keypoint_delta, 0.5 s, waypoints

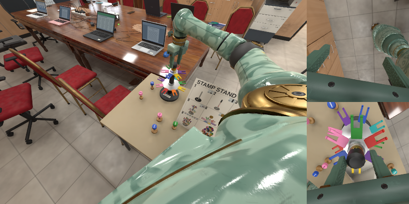R 127 373 567, 0 100 0, 78 0 62, 49. L -476 109 -276, 0 100 0, 80 0 60, 110. Base. Head -37 53. Camera 1422, 0 79 61, 100 0 0

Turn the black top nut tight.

R499501499508499525495499477 L501501500 B500500500
